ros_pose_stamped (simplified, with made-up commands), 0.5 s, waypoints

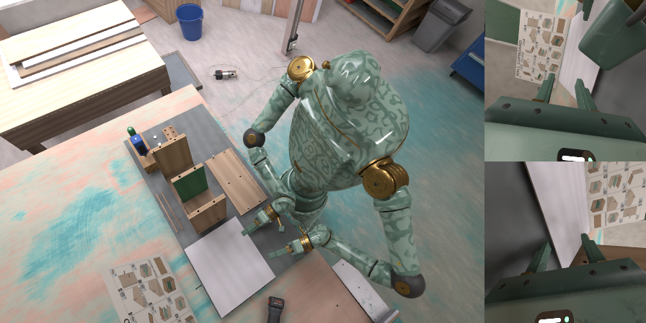R 450 137 53, 87 13 -47, 47 7 88, 60. L 410 269 112, 95 -12 -29, -30 -5 -95, 40. Base. Camera 609 320 1183, -22 -39 -89, -90 43 4
right_pose: {position: {x: 0.4502, y: 0.1371, z: 0.0531}, orientation: {x: 0.560, y: 0.650, z: 0.389, w: 0.336}}
right_gripper: {position: 0.0596}
left_pose: {position: {x: 0.4100, y: 0.2689, z: 0.1117}, orientation: {x: -0.556, y: 0.581, z: -0.464, w: 0.373}}
left_gripper: {position: 0.0399}
base: {forward: 0.0000, left: 0.0000, turn_left: 0.000}

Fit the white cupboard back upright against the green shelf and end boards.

right_pose: {position: {x: 0.4638, y: 0.1383, z: 0.0517}, orientation: {x: 0.565, y: 0.644, z: 0.392, w: 0.336}}
right_gripper: {position: 0.0598}
left_pose: {position: {x: 0.4108, y: 0.2686, z: 0.1112}, orientation: {x: -0.556, y: 0.581, z: -0.463, w: 0.373}}
base: {forward: 0.0000, left: 0.0001, turn_left: 0.000}
